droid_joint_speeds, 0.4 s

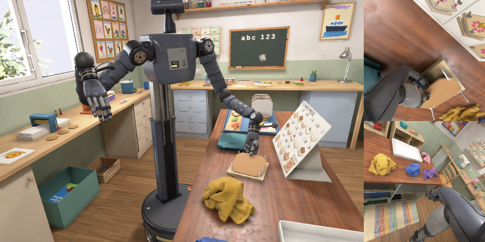R joints -23 47 56 123 68 -93 -4, 345 -504 370, 0 0 -100, 100 0 0, 96, tips 15 -12 123, 21 106 124, 4 106 125, -13 107 122, -28 104 102. L joints 12 19 -16 73 56 -60 114, 539 145 48, 44 -86 -26, 11 -23 97, 0, tips 15 -39 124, 24 -54 125, 6 -54 125, -10 -43 56, -22 -42 51. Torso joints 870. Base. Camera 1216 -719 629, -79 52 -34, 56 82 -5

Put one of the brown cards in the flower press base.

[0.00, 0.00, 0.00, 0.01, 0.00, 0.00, 0.00, 0.00, 0.000, 0.000, 0.000, 0.000, 0.000, 0.000, 0.000, 0.000, 0.000, 0.000, 0.000, 0.000, 0.000, 0.000, 0.000, -0.04, 0.08, -0.01, 0.06, 0.07, 0.00, 0.00, 0.91, 0.000, 0.021, 0.004, 0.003, -0.019, 0.003, 0.000, -0.015, 0.003, 0.000, 0.000, 0.000, 0.000, 0.000, 0.000, 0.002, 0.000, 0.000, 0.000]
